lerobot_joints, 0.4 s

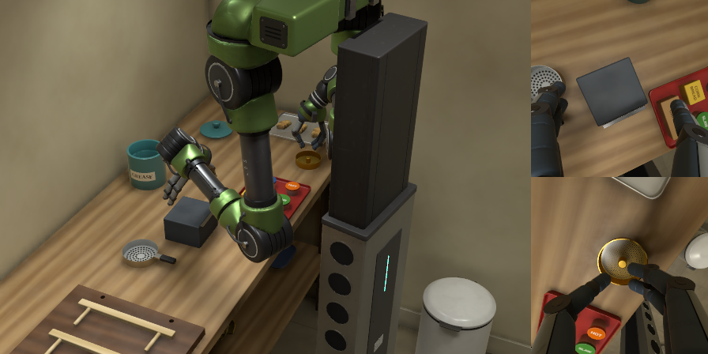R joints 56 -5 103 44 -101 90, 340 -452 74, 5 5 -100, -74 -66 -7, 21, tips 0 -20 146, 12 18 146, -12 19 146. L joints -14 -16 124 45 -88 89, 400 47 162, 33 -18 -93, -26 -96 9, 126, tips 0 75 145, 12 -74 147, -12 -74 147. Torso joints 778. Base. Camera -780 1343 1355, 49 -68 -56, -81 -58 0
{"right_j1.pos": 55.8, "right_j2.pos": -5.2, "right_j3.pos": 103.0, "right_j4.pos": 44.5, "right_j5.pos": -100.8, "right_j6.pos": 90.0, "right_grip.pos": 17, "right_thumb_x.pos": 0.0, "right_thumb_y.pos": -19.5, "right_thumb_z.pos": 145.6, "right_index_x.pos": 11.5, "right_index_y.pos": 18.4, "right_index_z.pos": 146.1, "right_middle_x.pos": -11.5, "right_middle_y.pos": 18.5, "right_middle_z.pos": 146.4, "left_j1.pos": -14.0, "left_j2.pos": -15.6, "left_j3.pos": 124.4, "left_j4.pos": 45.3, "left_j5.pos": -87.7, "left_j6.pos": 88.8, "left_grip.pos": 100, "left_thumb_x.pos": 0.0, "left_thumb_y.pos": 75.2, "left_thumb_z.pos": 145.4, "left_index_x.pos": 11.5, "left_index_y.pos": -74.1, "left_index_z.pos": 146.5, "left_middle_x.pos": -11.5, "left_middle_y.pos": -74.1, "left_middle_z.pos": 146.5, "t1.pos": 778.3, "forward.pos": 0.0, "left.pos": 0.0, "turn_left.pos": 0.0}

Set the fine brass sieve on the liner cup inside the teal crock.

{"right_j1.pos": 55.7, "right_j2.pos": -5.1, "right_j3.pos": 98.5, "right_j4.pos": 44.0, "right_j5.pos": -97.6, "right_j6.pos": 87.0, "right_grip.pos": 17, "right_thumb_x.pos": 0.0, "right_thumb_y.pos": -19.6, "right_thumb_z.pos": 145.5, "right_index_x.pos": 11.5, "right_index_y.pos": 18.4, "right_index_z.pos": 146.1, "right_middle_x.pos": -11.5, "right_middle_y.pos": 18.6, "right_middle_z.pos": 146.3, "left_j1.pos": -14.0, "left_j2.pos": -15.6, "left_j3.pos": 124.4, "left_j4.pos": 45.3, "left_j5.pos": -87.7, "left_j6.pos": 88.8, "left_grip.pos": 100, "left_thumb_x.pos": 0.0, "left_thumb_y.pos": 75.2, "left_thumb_z.pos": 145.4, "left_index_x.pos": 11.5, "left_index_y.pos": -74.1, "left_index_z.pos": 146.5, "left_middle_x.pos": -11.5, "left_middle_y.pos": -74.1, "left_middle_z.pos": 146.5, "t1.pos": 778.3, "forward.pos": 0.1, "left.pos": -0.1, "turn_left.pos": 0.0}
